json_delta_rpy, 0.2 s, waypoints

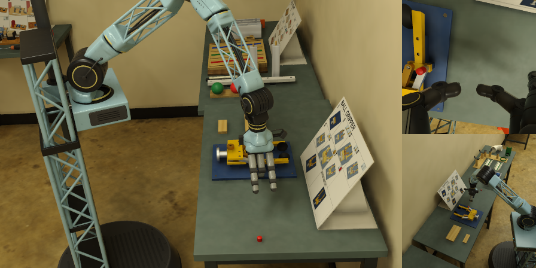R 548 -446 92, 0 1 -100, -24 -97 -1, 27, tips 0 -26 157, 30 117 163, 0 24 160, -30 116 164. Camera -23 -1739 1113, 24 82 -52, 95 -32 -7

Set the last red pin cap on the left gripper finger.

{"arm": {"position": {"x": -23.7, "y": -57.1, "z": -7.2}, "rotation": {"roll": -0.5, "pitch": -0.4, "yaw": 15.0}, "thumb": {"thumb_x": 0.0, "thumb_y": -0.4, "thumb_z": -0.3}, "index": {"index_x": 0.0, "index_y": 7.1, "index_z": -6.0}, "middle": {"middle_x": 0.0, "middle_y": 0.4, "middle_z": 0.3}, "ring": {"ring_x": 0.0, "ring_y": 8.1, "ring_z": -5.9}}}
